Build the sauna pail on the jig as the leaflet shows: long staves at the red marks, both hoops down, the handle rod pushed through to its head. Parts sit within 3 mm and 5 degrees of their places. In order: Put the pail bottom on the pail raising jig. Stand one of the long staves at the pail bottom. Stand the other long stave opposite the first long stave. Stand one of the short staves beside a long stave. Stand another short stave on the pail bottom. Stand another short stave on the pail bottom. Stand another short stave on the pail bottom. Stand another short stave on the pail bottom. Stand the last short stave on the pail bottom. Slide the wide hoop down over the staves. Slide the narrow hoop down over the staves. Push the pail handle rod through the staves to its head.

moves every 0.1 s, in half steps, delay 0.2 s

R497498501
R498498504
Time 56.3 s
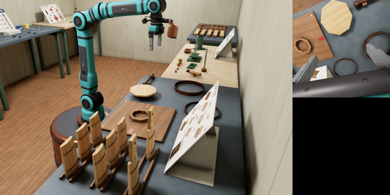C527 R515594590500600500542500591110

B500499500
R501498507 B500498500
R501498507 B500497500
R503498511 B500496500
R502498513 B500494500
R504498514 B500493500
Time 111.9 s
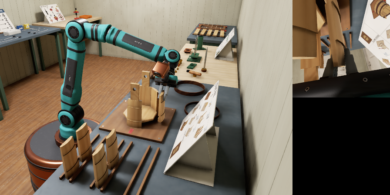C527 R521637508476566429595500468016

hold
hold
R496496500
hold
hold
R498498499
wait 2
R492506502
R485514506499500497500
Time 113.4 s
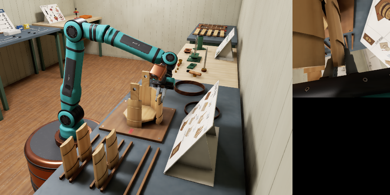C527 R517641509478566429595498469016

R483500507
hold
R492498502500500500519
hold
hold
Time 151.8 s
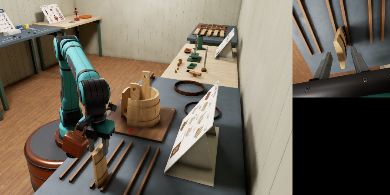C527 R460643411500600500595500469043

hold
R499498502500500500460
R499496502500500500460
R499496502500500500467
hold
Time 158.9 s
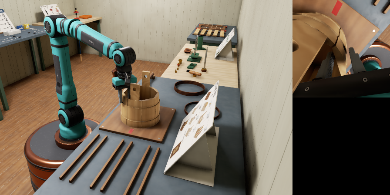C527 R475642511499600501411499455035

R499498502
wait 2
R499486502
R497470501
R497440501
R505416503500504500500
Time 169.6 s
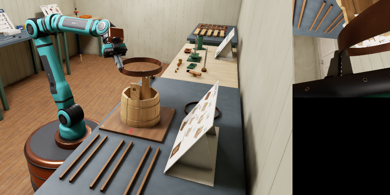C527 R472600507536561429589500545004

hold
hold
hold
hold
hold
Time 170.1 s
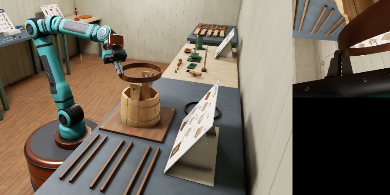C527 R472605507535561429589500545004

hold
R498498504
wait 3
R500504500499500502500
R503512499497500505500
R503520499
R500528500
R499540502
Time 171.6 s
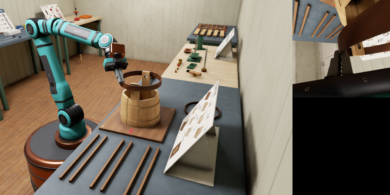C527 R473618507534561428589503545004

R497566501
R496550503502500501512
R496530503
hold
hold
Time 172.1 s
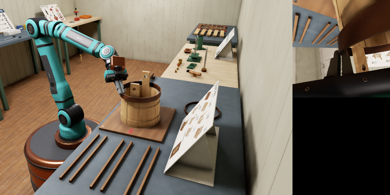C527 R472631507534561428589503545016

hold
hold
R496488507
R494474515
R491454534
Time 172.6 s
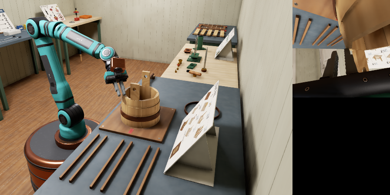C527 R472631508534561429589503545016

R493440555498500499520
R503450586498502499500
R519472612500504500500
R532498629500506500500
R541512634500508500500
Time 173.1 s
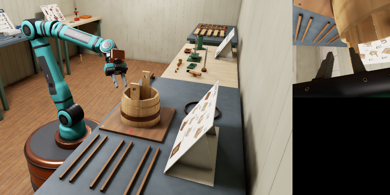C527 R472623520533561428590503544036

R554522632501508498500
R566528625501508498500
R586534610501510498500
R601536591501510498500
R619540567501512498500
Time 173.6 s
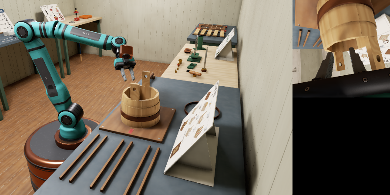C527 R483627546529560426592502538036

R630540541500512500500
R636540514502510501500
R637538495500510500500
R636534480501510498500
R638534472499510497500
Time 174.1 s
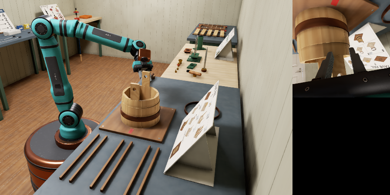C527 R509635554523561424595502531036

R637534470499510497500
R636534467499510497500
R636532467499510497500
R634534468499510497500
R631544469499510497500
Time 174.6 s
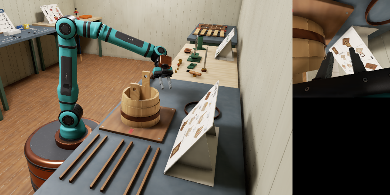C527 R537642549518560422597501523036

R618556471499510497500
R585574478
R545586488
R516578495500502500500
R503558499
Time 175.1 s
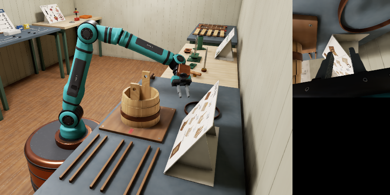C527 R559655544514560421598500517036

R498534499
hold
hold
hold
hold
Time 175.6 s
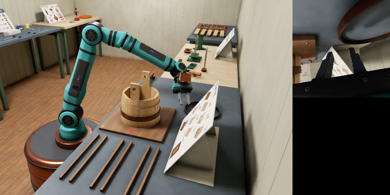C527 R559663544513560421599500517036

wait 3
R498496499
hold
hold
R498506495
R500516491
R502532483
R504544480
R503544479
R502536483
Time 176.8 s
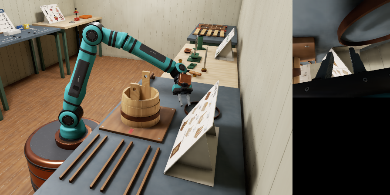C527 R560666543513560421599500517036

R500520488
hold
hold
R498498499500500500464
hold
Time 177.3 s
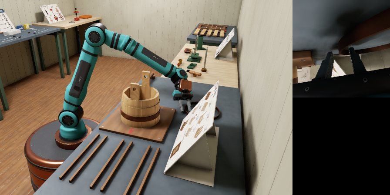C527 R561672540513560421599501517036

hold
hold
hold
hold
R495482502
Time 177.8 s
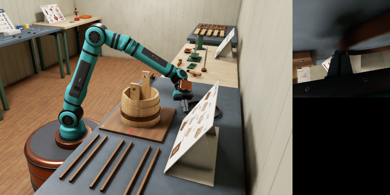C527 R561672540513560421599501517004

R492464502
R492430502
R496402500
R496374498499498497500
R496358498499496497500
R489348496499494497500
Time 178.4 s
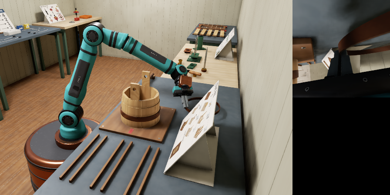C527 R560661540513560421599501517004

R479346493500494500500
R466348488500492500500
R450354482500490500500
R429364475498490499500
R412378470498490499500
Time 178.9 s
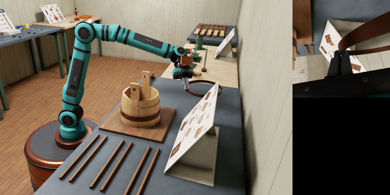C527 R557632539517560422598500521004

R395396463498490499500
R381414458500490500500
R369434456500488500500
R361448454500488500500
R358460452500490500500
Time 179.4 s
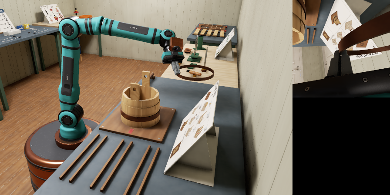C527 R538610532523560423596500529004

R356466451501490498500
R356470451500490500500
R355470453500490500500
R355472453500490500500
R357472454500490500500
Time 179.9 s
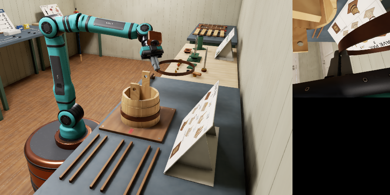C527 R510602521529560425593500536004

R358480455500490500500
R366490457498492499500
R388514464498494499500
R414536474500494500500
R445546484
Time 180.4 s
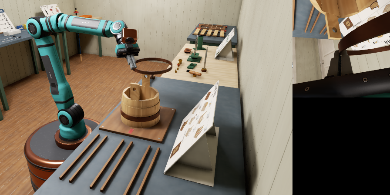C527 R482599511535560428590500543004

R470542493
R488528498
hold
hold
hold
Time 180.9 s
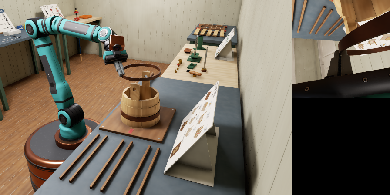C527 R473606508536560429589500545004

hold
hold
hold
R498498504
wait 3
R500504500498500504500
R501510498497500505500
R501518498497500505500
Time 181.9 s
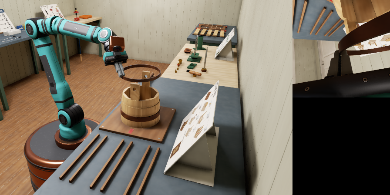C527 R473607508536560429589500545004

R501526498495500504500
R498536499
R498546499
R497558501500500500500
R499570502
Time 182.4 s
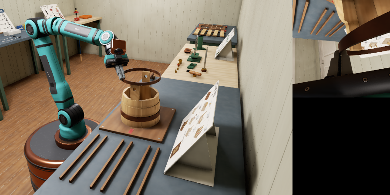C527 R474612508534559427589504545004

R499576502
R499576502
R497564501
R497548501500500500512
R496528503
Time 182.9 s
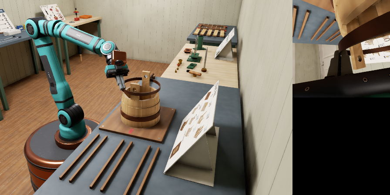C527 R474627508534560427589504545004

hold
hold
hold
hold
R497488505
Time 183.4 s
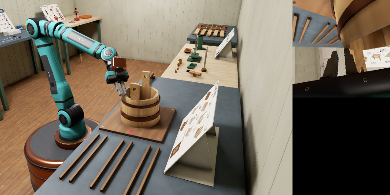C527 R473632508534560427589504545016

R494474515
R491454538502500496500
R491442563507502492522
R501454598512502482500
R514480626520504472500
R523506642524506468500
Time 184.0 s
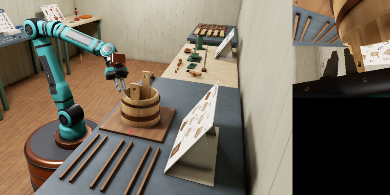C527 R472625514535560428590501544032

R530522650530506466500
R532530651533506465500
R532534654534508466500
R532534654536508467500
R532534654537508470500
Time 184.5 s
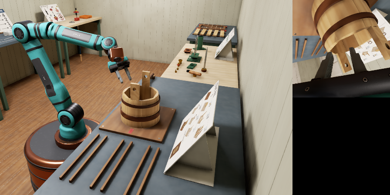C527 R477627543546563437589474538038

R532534654539508471500
R531534656539508474500
R533534657540508476500
R533534657542510477500
R533534657543510480500
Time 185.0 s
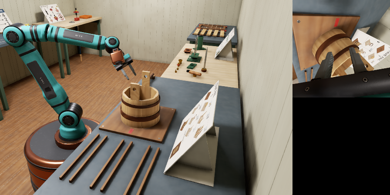C527 R483633574555567450583448522038

R531534656542510482500
R531534656541510483500
R530536658542512486500
R530542655543512487500
R528552645542512489500
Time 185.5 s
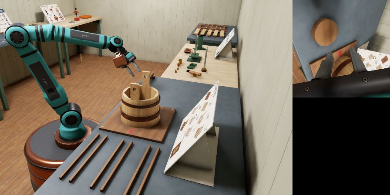C527 R489640605561571465575434499038

R520574606534508491500
R510592565523506495500
R504586530
R500566512
R498536504
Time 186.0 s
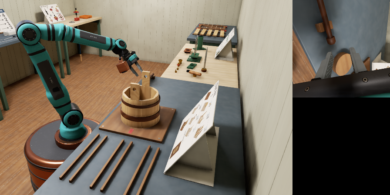C527 R493653628564574477570432478038

R497518501502500501500
hold
hold
hold
hold
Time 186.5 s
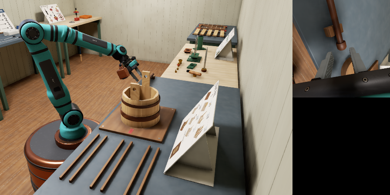C527 R493660629563574478570433476038

hold
R505506498
R515516494
R530532491
R539542487
R539544487
R531536489
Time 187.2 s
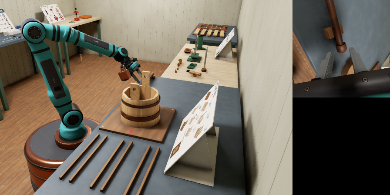C527 R497665627563574478570433476038

R517520493
hold
hold
R498498499500500500463
hold
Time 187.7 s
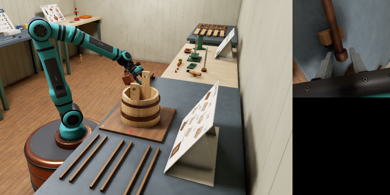C527 R501670626563574478570433476038

hold
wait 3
R495484502
R493468501
R490438497
R488416484
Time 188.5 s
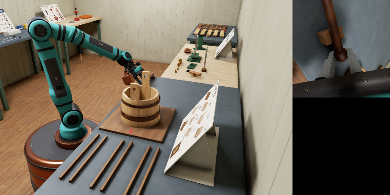C527 R501669626563574478571433477027

R479402459499500497500
R465402431498500495500
R452416404499500493500
R442432384498500492500
R438448375498500492500
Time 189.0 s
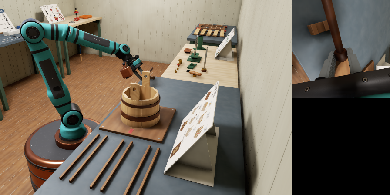C527 R497652619564574478570432477027

R437454373496500491500
R437460373
R438462375495502493500
R441464382497502494500
R445466388497502494500
